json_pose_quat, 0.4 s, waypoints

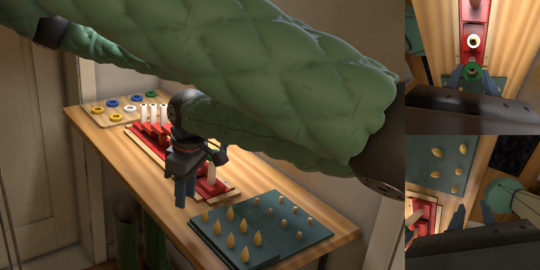R 453 -292 106, -1 0 -100, -97 -23 1, 35. L 631 -233 119, 0 0 -100, 88 -47 0, 44. Base. Camera -169 -800 684, 71 53 -47, 62 -78 5
{"right": {"position": [0.453, -0.292, 0.106], "rotation": [0.001, 0.783, -0.622, -0.004], "gripper": 0.035}, "left": {"position": [0.631, -0.233, 0.119], "rotation": [0.002, 0.856, 0.516, 0.000], "gripper": 0.044}, "base": [0.000, 0.000, 0.000]}

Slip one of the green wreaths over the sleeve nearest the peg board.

{"right": {"position": [0.453, -0.292, 0.105]}, "left": {"position": [0.630, -0.233, 0.111], "gripper": 0.042}}
